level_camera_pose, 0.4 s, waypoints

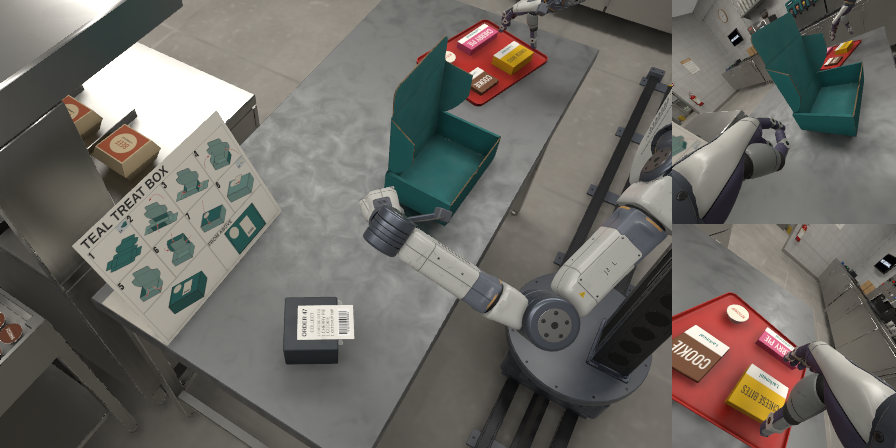R 526 1074 1439, 0 100 0, -69 0 72, 94, tips 15 -8 124, 21 101 126, 4 102 125, -12 102 122, -28 101 104. L 115 1013 733, 14 97 20, 18 17 -97, 0, tips 33 -78 94, 29 -110 121, 6 -40 64, -10 -37 59, -22 -38 54. Base. Camera 2010, 0 81 58, 100 0 0
R632768610500600500431500572094t500500500i500500500m500500500r500500500l500500500 L529753433514597520518517403000t500500500i500500500m500500500r500500500l500500500 B500500500

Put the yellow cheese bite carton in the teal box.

R632787609500600500432499573094l499500500
